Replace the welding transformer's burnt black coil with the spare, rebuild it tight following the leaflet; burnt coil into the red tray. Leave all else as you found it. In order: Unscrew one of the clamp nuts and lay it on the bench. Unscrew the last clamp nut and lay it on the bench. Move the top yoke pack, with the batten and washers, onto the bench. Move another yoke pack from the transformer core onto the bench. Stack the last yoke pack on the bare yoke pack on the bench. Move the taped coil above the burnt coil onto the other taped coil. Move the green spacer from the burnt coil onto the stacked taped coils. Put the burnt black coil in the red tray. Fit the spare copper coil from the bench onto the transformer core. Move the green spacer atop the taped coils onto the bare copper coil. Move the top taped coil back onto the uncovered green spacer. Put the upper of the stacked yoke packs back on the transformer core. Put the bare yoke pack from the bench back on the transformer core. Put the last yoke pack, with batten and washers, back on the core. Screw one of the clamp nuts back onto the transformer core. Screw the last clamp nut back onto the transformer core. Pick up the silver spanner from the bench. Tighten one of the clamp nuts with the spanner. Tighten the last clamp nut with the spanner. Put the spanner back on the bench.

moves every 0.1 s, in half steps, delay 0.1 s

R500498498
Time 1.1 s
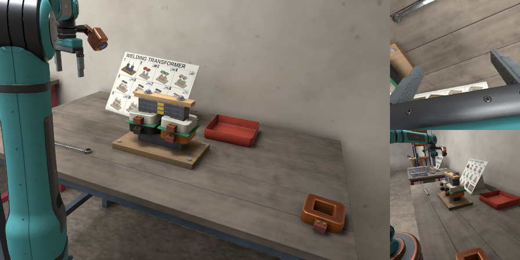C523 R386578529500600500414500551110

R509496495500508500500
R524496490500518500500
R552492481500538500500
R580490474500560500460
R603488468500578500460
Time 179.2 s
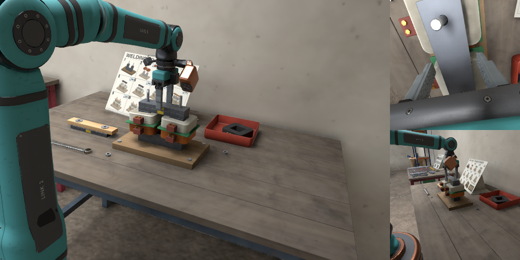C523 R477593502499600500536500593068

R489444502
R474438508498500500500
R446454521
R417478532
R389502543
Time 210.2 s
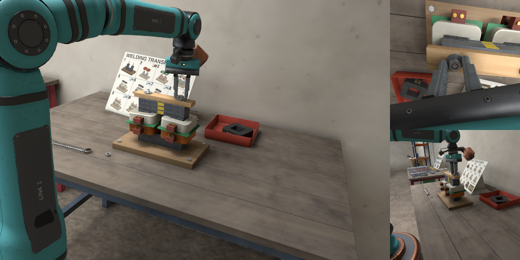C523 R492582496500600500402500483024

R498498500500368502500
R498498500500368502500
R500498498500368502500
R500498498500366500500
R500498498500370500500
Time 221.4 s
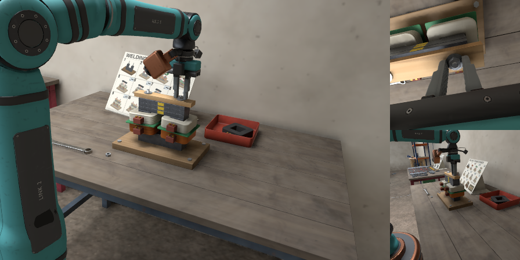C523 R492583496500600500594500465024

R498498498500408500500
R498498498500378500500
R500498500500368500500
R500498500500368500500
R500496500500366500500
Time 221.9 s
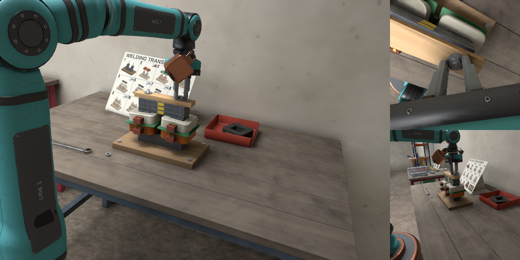C523 R492583496500600500587501549024

R498496498500368500500
R498496498500366500500
R498498498502368500500
R498498498502366500500
R498498498502368500500
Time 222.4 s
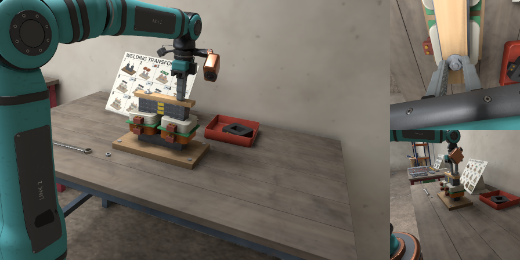C523 R492583496499600499513501599024

R498498498500368500500
R500498498500368500500
R500498498502366500500
R500498498502366500500
R498498498502368500500
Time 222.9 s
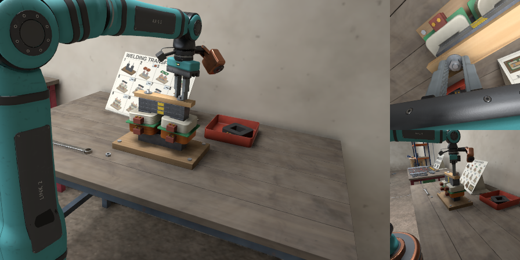C523 R492583496500600499421500561024

R498498498502368500500
R498498498502368500500
R498498498500366500500
R498498498500366500500
R500498500500368502500
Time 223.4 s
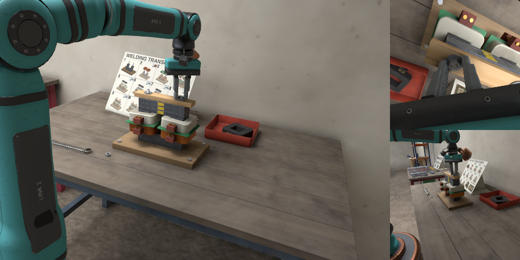C523 R491583496501600500412500453024

R500498498500368502500
R500498498500368502500
R498498498500366500500
R498496498500370502500
R498498500500404502500
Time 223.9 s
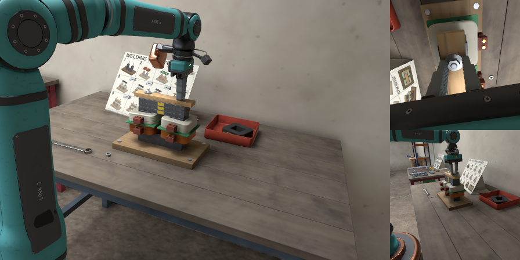C523 R492583496500600500485500401024

R500498500500450502476
hold
hold
hold
R499496496500504500500
R499498496500536500500
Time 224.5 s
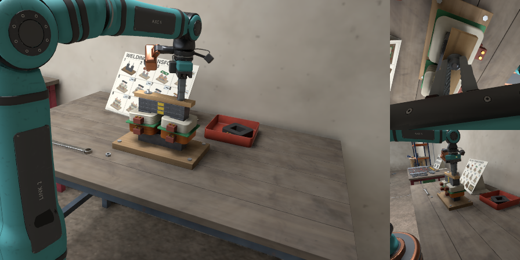C523 R492583496500600500517500401016

R499498496500580498500
R499498496500616498500
R499498496500630500500
R499498496500632500500
R499498496500632500500
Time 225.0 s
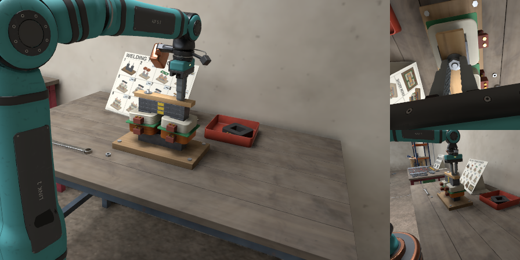C523 R492583497500600500450500413016

R499498496498630500500
R499498496498630500500
R499498496498630500500
R499498494498632500500
R499498494498632500500
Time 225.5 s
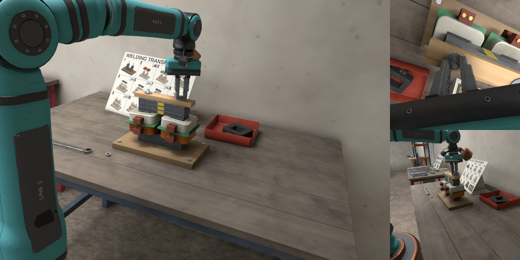C523 R492583497500600500400500496016

R497498493498632500500
R497498493498630500500
R497498495498630500500
R497498495498632500500
R497498495498632500500
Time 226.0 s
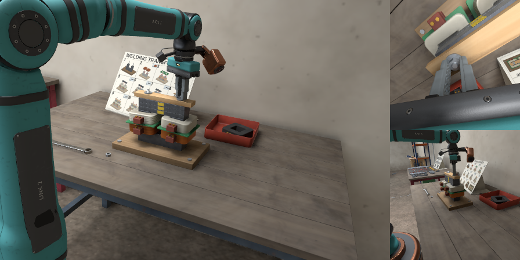C523 R492583497500600500444500583016

R497498495498632500500
R497498495498628502500
R497498495498596502500
hold
hold
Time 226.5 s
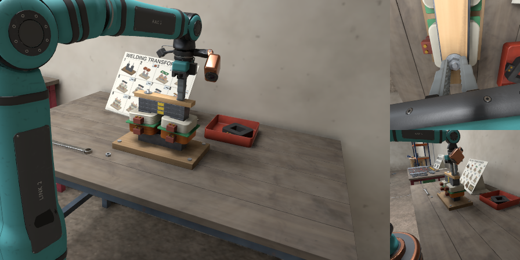C523 R492583496500600500530500596017

R497498495500504500500
hold
hold
R497498495498522500500
R497498495498536500500
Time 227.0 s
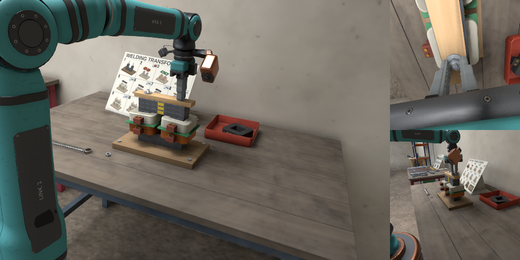C523 R492583496500600500532500595017

R497498495498534502500
R497498495500518502500
hold
hold
R498498498500500500500
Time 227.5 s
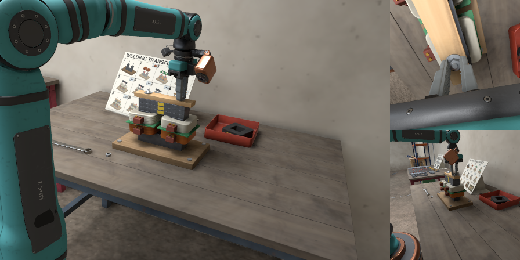C523 R492583496500600500547500588017

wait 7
R498498498500500500515
R498498498500502500500
R499498496498504500500
hold
R498498498
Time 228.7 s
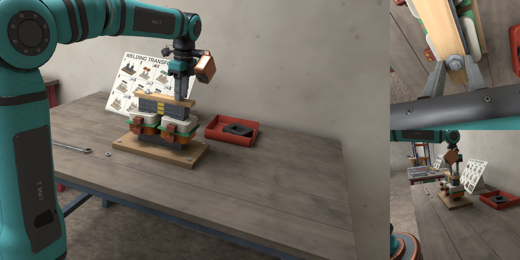C523 R492583496500600500548500588032

hold
hold
R498480498
R496462497500496502504
R483446495502484502500
R465448492502466500500
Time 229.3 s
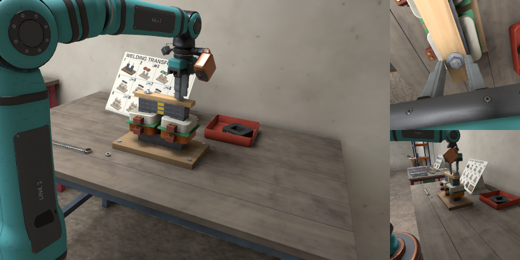C523 R491581496500600499548501588034

R436464485502434500500
R412484478500406500500
R397504476500386500500
R395514475500380500500
R399526476500376500500
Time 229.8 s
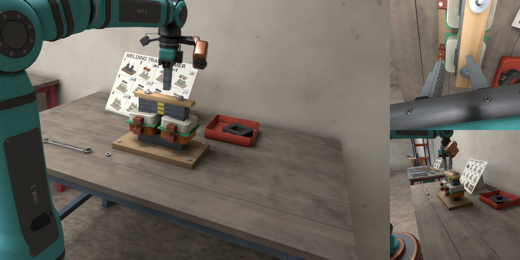C523 R475575493500600499488501599036

R403534477500376502500
R408544478502376502500
R414552479502376502500
R420560480502374502500
R424570480500374502500
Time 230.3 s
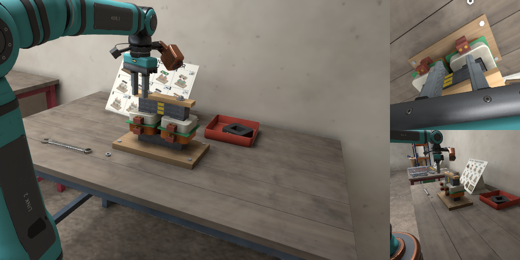C523 R454584488500600499411501546036

R430578482502376502500
R436588483502376502500
R442596486502376502500
R446600486502378502500
R451598487502386502500
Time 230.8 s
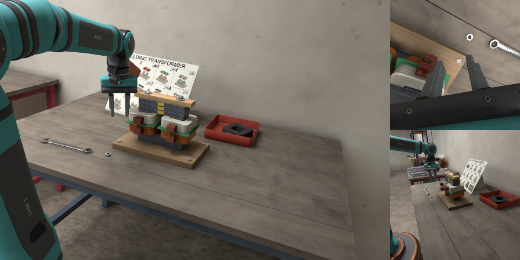C523 R441601485501600499408500460036

R457590488502396500500
R469570492500420500500
R479546494500446500500
R489522496500472502500
hold
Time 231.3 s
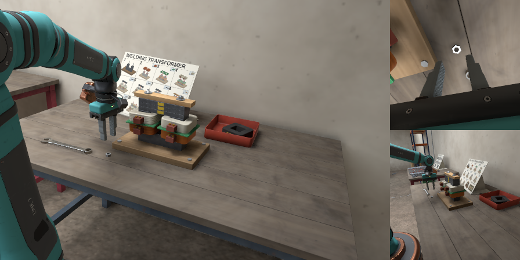C523 R432619483501600500459500409036

hold
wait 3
R500498498
hold
hold
R502514498
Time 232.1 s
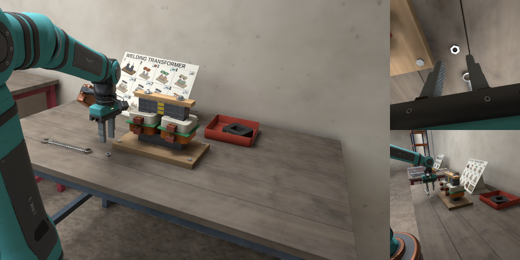C523 R431620482500600500463500407036

R503534496
R503558496
R501570496
R501564496
R500548498
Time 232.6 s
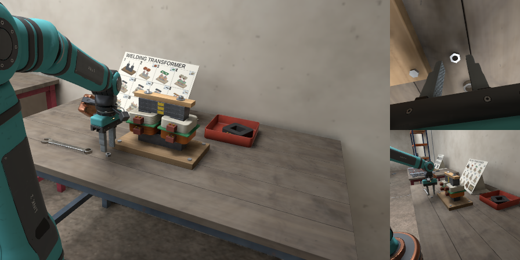C523 R432631482500600500463500407036

R500524498502500500500
R500508498502500500477
hold
R498496498500502500500
hold
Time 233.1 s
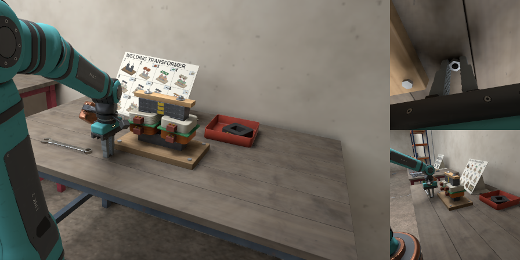C523 R432636482500600500463500407017

R500498500500500500500
R500498498500498500496
hold
hold
hold
